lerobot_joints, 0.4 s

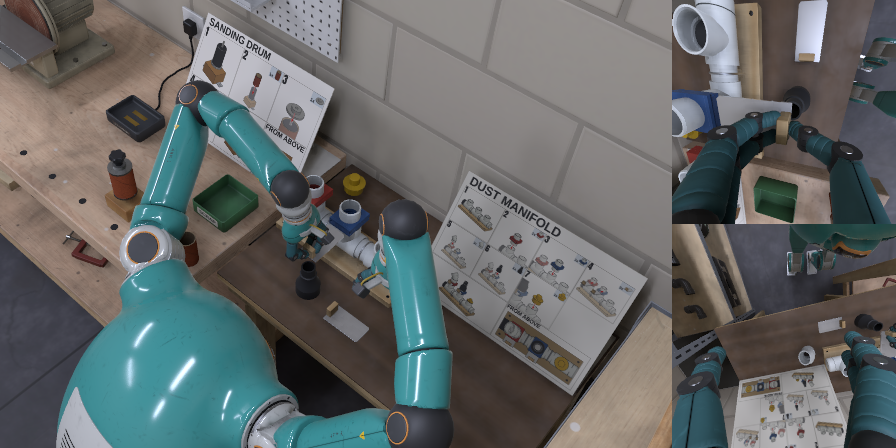R joints 9 142 65 99 -34 107 149, 318 -192 338, 0 0 -100, 0 100 0, 126, tips 0 -75 146, 12 74 147, -12 74 147. L joints 139 69 -78 132 -72 88 -77, 379 116 149, 22 3 -97, -96 -18 -22, 6, tips 0 11 144, 12 -11 145, -12 -11 146. Torso joints 386. Base. Camera -270 -711 1478, 43 49 -76, 78 -62 4
{"right_j1.pos": 9.2, "right_j2.pos": 141.7, "right_j3.pos": 64.7, "right_j4.pos": 99.5, "right_j5.pos": -33.5, "right_j6.pos": 106.9, "right_j7.pos": 148.9, "right_grip.pos": 100, "right_thumb_x.pos": 0.0, "right_thumb_y.pos": -74.9, "right_thumb_z.pos": 145.6, "right_index_x.pos": 11.5, "right_index_y.pos": 73.6, "right_index_z.pos": 146.7, "right_middle_x.pos": -11.5, "right_middle_y.pos": 73.6, "right_middle_z.pos": 146.7, "left_j1.pos": 138.7, "left_j2.pos": 69.0, "left_j3.pos": -78.4, "left_j4.pos": 132.1, "left_j5.pos": -71.9, "left_j6.pos": 88.3, "left_j7.pos": -76.6, "left_grip.pos": 4, "left_thumb_x.pos": 0.0, "left_thumb_y.pos": 11.4, "left_thumb_z.pos": 144.1, "left_index_x.pos": 11.5, "left_index_y.pos": -11.3, "left_index_z.pos": 145.4, "left_middle_x.pos": -11.5, "left_middle_y.pos": -11.3, "left_middle_z.pos": 145.6, "t1.pos": 386.3, "forward.pos": 0.0, "left.pos": 0.0, "turn_left.pos": 0.0}

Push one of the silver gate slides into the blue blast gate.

{"right_j1.pos": 9.2, "right_j2.pos": 141.8, "right_j3.pos": 64.6, "right_j4.pos": 99.4, "right_j5.pos": -33.5, "right_j6.pos": 107.0, "right_j7.pos": 148.9, "right_grip.pos": 100, "right_thumb_x.pos": 0.0, "right_thumb_y.pos": -74.9, "right_thumb_z.pos": 145.6, "right_index_x.pos": 11.5, "right_index_y.pos": 73.6, "right_index_z.pos": 146.8, "right_middle_x.pos": -11.5, "right_middle_y.pos": 73.6, "right_middle_z.pos": 146.8, "left_j1.pos": 137.7, "left_j2.pos": 70.4, "left_j3.pos": -78.6, "left_j4.pos": 133.2, "left_j5.pos": -72.5, "left_j6.pos": 87.9, "left_j7.pos": -76.7, "left_grip.pos": 0, "left_thumb_x.pos": 0.0, "left_thumb_y.pos": -16.4, "left_thumb_z.pos": 126.5, "left_index_x.pos": 11.5, "left_index_y.pos": 10.9, "left_index_z.pos": 134.3, "left_middle_x.pos": -11.5, "left_middle_y.pos": 11.0, "left_middle_z.pos": 134.5, "t1.pos": 386.3, "forward.pos": 0.0, "left.pos": 0.0, "turn_left.pos": 0.0}
